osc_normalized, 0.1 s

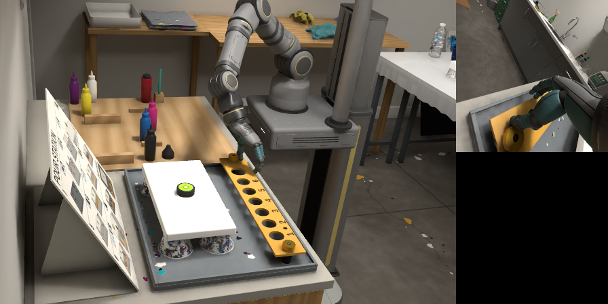R 320 400 61, -1 0 -100, -50 87 1, 58, tips 23 5 105, 18 75 106, 3 76 106. Base. Camera 773 1614 741, -28 -85 -45, -96 26 10

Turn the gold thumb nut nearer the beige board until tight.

[0.027, -0.014, 0.002, 0.000, 0.000, 0.000, -0.40, -0.013, -0.001, 0.001, 0.000, 0.000, 0.000, 0.000, 0.000, 0.000, 0.000, 0.000, 0.000]
